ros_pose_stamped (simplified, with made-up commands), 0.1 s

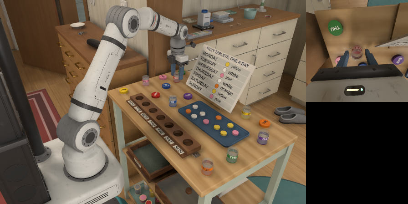R 635 200 35, 0 0 -100, 0 -100 0, 51. Base. Camera -87 -713 627, 45 71 -54, 84 -54 -2
pose: {position: {x: 0.6350, y: 0.1998, z: 0.0349}, orientation: {x: -1.000, y: -0.002, z: -0.002, w: 0.001}}
gripper: {position: 0.0508}
base: {forward: 0.0000, left: 0.0000, turn_left: 0.000}

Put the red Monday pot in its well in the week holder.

pose: {position: {x: 0.6352, y: 0.1993, z: 0.0353}, orientation: {x: -1.000, y: -0.001, z: -0.002, w: 0.001}}
gripper: {position: 0.0298}
base: {forward: 0.0001, left: 0.0000, turn_left: 0.000}
